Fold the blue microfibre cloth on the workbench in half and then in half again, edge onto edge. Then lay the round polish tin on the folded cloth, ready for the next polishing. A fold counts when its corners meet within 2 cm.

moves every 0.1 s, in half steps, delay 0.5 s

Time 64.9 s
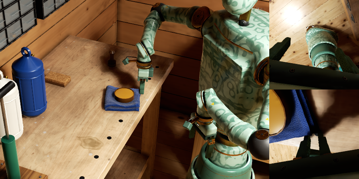C534 R524782665499599490505510599020e544715739 L576771560501600501460500592110e608709495

R501506502499500498500
R501506502499500498495
hold
R501506502502500499497
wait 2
R501506502
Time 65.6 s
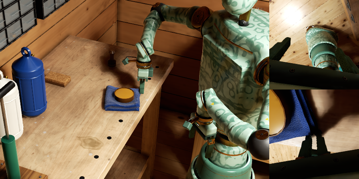C534 R524782665499599489506511599007e544715739 L576771560501600501460500592110e608709495

R501506502500500500497
hold
hold
R501506502501500497500
hold
hold
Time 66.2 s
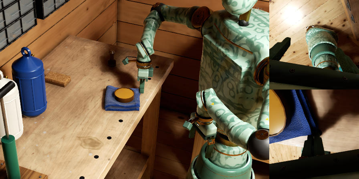C534 R524782664499599489506511599002e544715739 L576771560501600501460500592110e608709495

hold
hold
hold
hold
hold
